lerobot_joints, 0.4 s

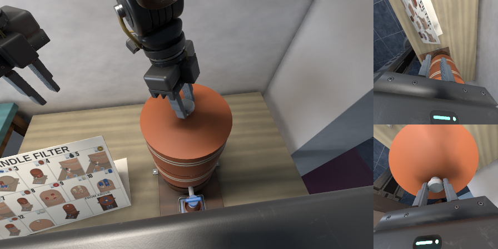R joints 140 -5 -117 113 -51 47 -36, 368 -38 406, -12 -22 -97, 87 -50 0, 37. L joints 143 35 -109 130 -71 40 -115, 381 221 471, 0 0 -100, 87 -49 1, 24. Torso joints 735. Base. Head -7 57. Camera 118 -9 717, 54 -7 -84, -13 -99 0
{"right_j1.pos": 140.0, "right_j2.pos": -5.2, "right_j3.pos": -117.4, "right_j4.pos": 112.9, "right_j5.pos": -50.8, "right_j6.pos": 46.5, "right_j7.pos": -35.8, "right_grip.pos": 34, "left_j1.pos": 142.9, "left_j2.pos": 34.6, "left_j3.pos": -109.5, "left_j4.pos": 129.9, "left_j5.pos": -70.7, "left_j6.pos": 40.2, "left_j7.pos": -114.6, "left_grip.pos": 22, "t1.pos": 735.0, "forward.pos": 0.0, "left.pos": 0.0, "turn_left.pos": 0.0, "pan.pos": -7.5, "tilt.pos": 57.3}

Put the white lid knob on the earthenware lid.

{"right_j1.pos": 139.9, "right_j2.pos": -5.4, "right_j3.pos": -117.6, "right_j4.pos": 112.7, "right_j5.pos": -50.8, "right_j6.pos": 46.3, "right_j7.pos": -36.3, "right_grip.pos": 43, "left_j1.pos": 142.8, "left_j2.pos": 34.5, "left_j3.pos": -109.5, "left_j4.pos": 129.8, "left_j5.pos": -70.8, "left_j6.pos": 40.2, "left_j7.pos": -114.7, "left_grip.pos": 22, "t1.pos": 734.9, "forward.pos": 0.0, "left.pos": 0.0, "turn_left.pos": 0.0, "pan.pos": -7.5, "tilt.pos": 57.3}
